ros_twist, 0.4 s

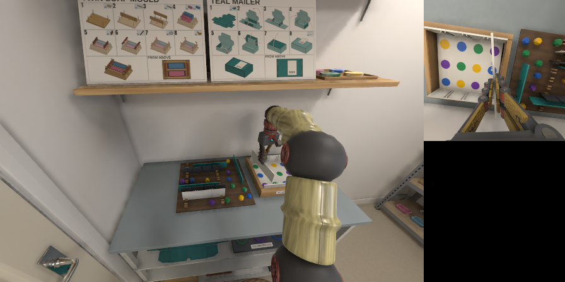R 570 -312 153, 0 0 -100, 3 100 0, 4. Base. Camera 61 160 707, 79 -26 -56, -31 -95 0

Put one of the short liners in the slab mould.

twist: {linear: {x: 0.006, y: 0.027, z: -0.040}, angular: {x: 0.00, y: -0.01, z: -0.23}}
gripper: {position: 0.000}
cmd_vel: {linear: {x: 0.000, y: 0.000}, angular: {z: 0.000}}
